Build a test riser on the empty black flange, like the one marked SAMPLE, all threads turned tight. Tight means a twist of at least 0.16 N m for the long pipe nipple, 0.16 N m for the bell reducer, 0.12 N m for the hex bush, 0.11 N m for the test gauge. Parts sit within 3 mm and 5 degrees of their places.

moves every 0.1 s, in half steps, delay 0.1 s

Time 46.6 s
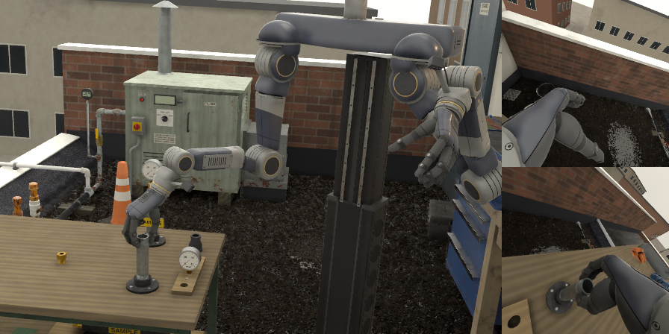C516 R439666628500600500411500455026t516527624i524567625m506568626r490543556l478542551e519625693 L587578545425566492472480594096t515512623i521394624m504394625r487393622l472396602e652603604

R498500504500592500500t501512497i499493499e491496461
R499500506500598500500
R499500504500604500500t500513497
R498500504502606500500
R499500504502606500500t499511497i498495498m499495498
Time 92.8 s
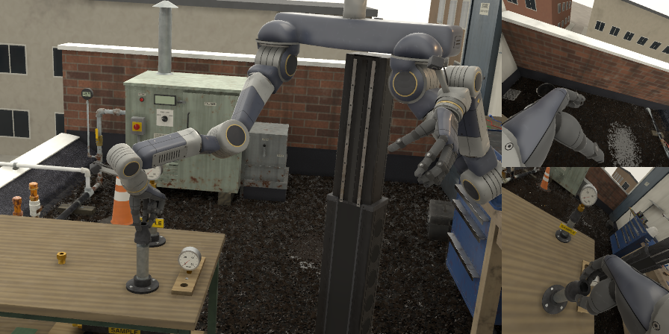C516 R439654628500600500535500594025t515526624i523566625m506565625r490542556l478542551e493597646 L586578545425566492472480594096t515512623i521394624m504394625r487393622l472396602e652604604

Rt500507498i500497499m500497499
Rt500499500i500500501m499500500
R501500504500496500500t500498500i500502500m500502500
R499500504500490500500t500498500i500503500m500503500
R499500504500472500500t500497500i500504500m501504500
R500500502500448502500t500496500i500504500m500506500r500499502l500499502
R502500502498424502500r500499504l500499503
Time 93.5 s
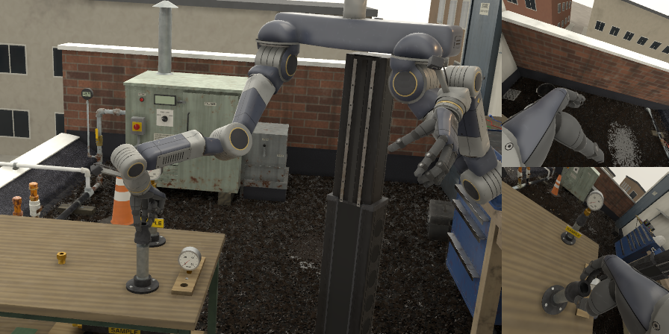C516 R439654628500600500514500599034t515522624i524571625m506570625r490542556l478541551e497601648 L586578545425566492472480594096t515512623i521394624m504394625r487393622l472396602e652604604

R502498502500406500500i500502500m500503500r500497505l501497504
R501498504500396500500r500499506l501499505
R502500502500392500500t499500500
R500500502500392500500r500501503l500500503
R500500502500394500500t500501500r500500502
